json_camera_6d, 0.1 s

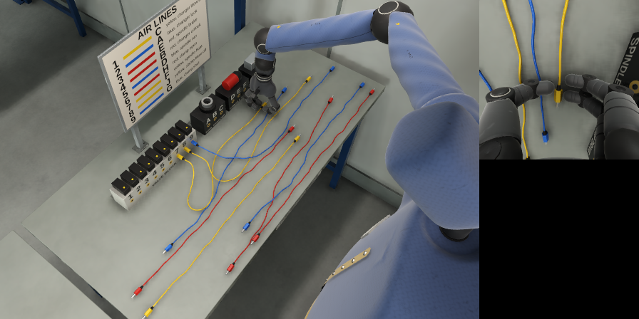R 90 -212 1795, -1 56 83, -82 -48 31, 15, tips 0 -19 158, 15 19 160, -15 18 160. Base. Camera 2230, 0 -56 -83
{"arm": {"position": [0.090, -0.212, 1.795], "rotation": [-0.575, 0.676, -0.461, -0.818, -0.481, 0.314], "gripper": 0.015, "thumb": [0.000, -0.019, 0.158], "index": [0.015, 0.019, 0.160], "middle": [-0.015, 0.018, 0.160]}, "base": [0.000, 0.000, 0.000]}

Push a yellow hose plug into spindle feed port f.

{"arm": {"position": [0.090, -0.212, 1.795], "rotation": [-0.575, 0.676, -0.461, -0.818, -0.482, 0.314], "gripper": 0.009, "thumb": [0.000, -0.017, 0.158], "index": [0.015, 0.014, 0.160], "middle": [-0.015, 0.014, 0.160]}, "base": [0.000, 0.000, 0.000]}
